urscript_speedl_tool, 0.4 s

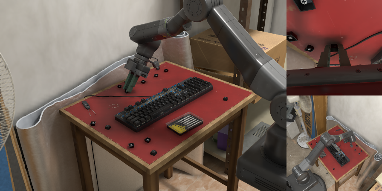R -99 691 1290, -46 81 -35, 61 0 -79, 18. Base. Camera 710, -2 49 87, 100 5 0

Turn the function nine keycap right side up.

speedl(in_tool([-0.014, 0.001, -0.020, 0.00, 0.83, 0.00]), a=5)
rq_move(219)
set_base([0.000, 0.000, 0.000])
